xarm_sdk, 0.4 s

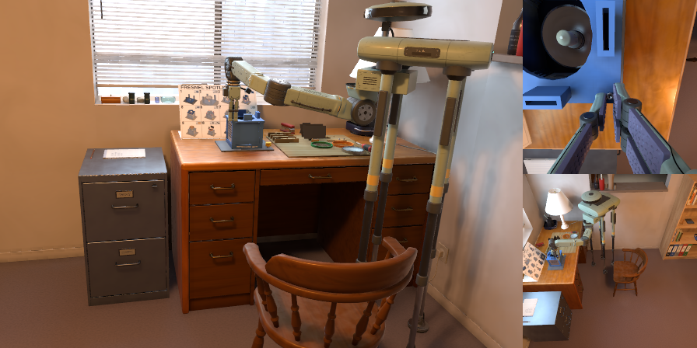R 812 36 164, 0 0 -100, -66 75 0, 8. Base. Camera -252 1900 576, 41 -86 -31, -89 -45 5
arm.set_servo_cartesian([812.0, 36.5, 164.2, -179.8, 0.0, -138.8])
arm.set_gripper_position(56)
base.move(0.0, 0.0, 0.0)

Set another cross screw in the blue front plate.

arm.set_servo_cartesian([812.9, 29.8, 164.1, -179.9, 0.1, -192.1])
arm.set_gripper_position(0)
